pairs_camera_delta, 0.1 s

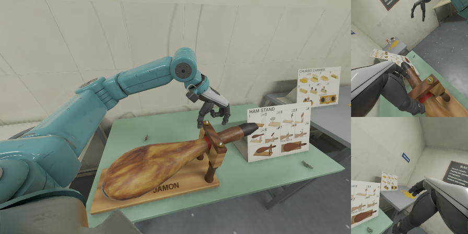R 590 111 233, 25 26 93, 72 -69 0, 90, tips 15 -6 124, 21 99 125, 4 99 125. L 130 22 423, 1 83 56, -98 12 -15, 52, tips 15 0 124, 16 -91 126, 6 -43 74. Base. Head 33 37. Camera 615, 0 -80 -60

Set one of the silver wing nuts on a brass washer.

R: position x=+0 y=+0 z=+0 thumb thumb_x=+0 thumb_y=+0 thumb_z=+0 index index_x=+0 index_y=+0 index_z=+0 middle middle_x=+0 middle_y=+0 middle_z=+0 | L: position x=-31 y=-36 z=+31 rotation rx=-3.3 ry=+0.5 rz=+0.3 grip=-14 thumb thumb_x=+0 thumb_y=-12 thumb_z=+0 index index_x=+0 index_y=+10 index_z=+0 middle middle_x=+0 middle_y=+0 middle_z=+0 | base forward=+0 left=+0 turn_left=+0.0
